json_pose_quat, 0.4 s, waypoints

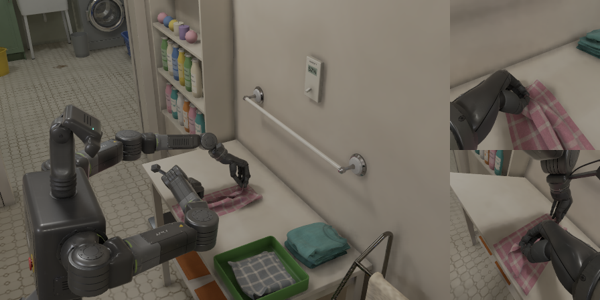R 482 262 793, -6 20 -98, 87 49 5, 0, tips 14 48 121, 22 55 125, 4 54 123, -12 51 121, -27 53 109. L 716 260 787, -5 -46 -88, -99 11 0, 0, tips 14 -45 121, 17 -57 126, 3 -52 124, -12 -48 122, -28 -50 110. Base. Camera 1 -1091 1841, 37 78 -50, 90 -44 -2
{"right": {"position": [0.482, 0.262, 0.793], "rotation": [0.077, -0.501, -0.859, -0.074], "gripper": 0.000, "thumb": [0.014, 0.048, 0.121], "index": [0.022, 0.055, 0.125], "middle": [0.004, 0.054, 0.123], "ring": [-0.012, 0.051, 0.121], "little": [-0.027, 0.053, 0.109]}, "left": {"position": [0.716, 0.260, 0.787], "rotation": [0.180, 0.649, -0.721, 0.160], "gripper": 0.000, "thumb": [0.014, -0.045, 0.121], "index": [0.017, -0.057, 0.126], "middle": [0.003, -0.052, 0.124], "ring": [-0.012, -0.048, 0.122], "little": [-0.028, -0.050, 0.110]}, "base": [0.000, 0.000, 0.000]}

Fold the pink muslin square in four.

{"right": {"position": [0.480, 0.293, 0.783], "rotation": [0.097, -0.479, -0.869, -0.082], "thumb": [0.019, 0.068, 0.110], "index": [0.020, 0.039, 0.118], "middle": [0.004, 0.050, 0.121]}, "left": {"position": [0.715, 0.297, 0.782], "rotation": [0.180, 0.650, -0.721, 0.160], "thumb": [0.018, -0.066, 0.111], "index": [0.019, -0.037, 0.118], "middle": [0.005, -0.046, 0.121], "ring": [-0.012, -0.049, 0.122]}}
